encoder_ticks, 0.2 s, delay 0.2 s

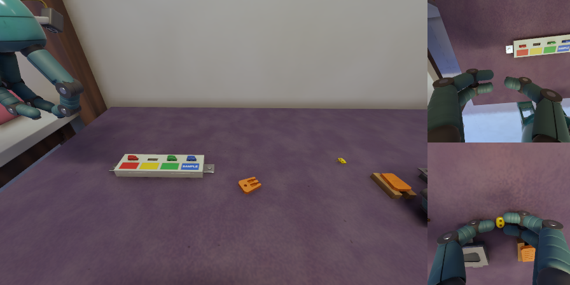R joints 31 85 -44 122 -107 72 142, 323 -367 -1, 0 1 -100, 10 100 1, 13, tips 0 -15 129, 12 14 130, -12 15 130. L joints 76 71 -64 115 -91 87 -40, 415 240 132, -1 0 -100, -18 -98 0, 16, tips 0 17 130, 12 -16 130, -12 -16 130. Torso joints 475. Base. Head 0 36. Camera 195 0 243, 81 0 -59, 0 -100 0
2397,3010,1550,3435,827,2863,3663,13,0,-15,129,12,14,130,-12,15,130,2914,2859,1325,3357,1017,3041,1596,16,0,17,130,12,-16,130,-12,-16,130,475,0,0,2048,2049,2458

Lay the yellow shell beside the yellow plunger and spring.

2396,3008,1549,3434,826,2863,3661,2,0,-11,129,12,8,130,-12,7,130,2914,2859,1325,3357,1017,3041,1596,16,0,17,130,12,-16,130,-12,-15,130,475,0,0,2048,2048,2456
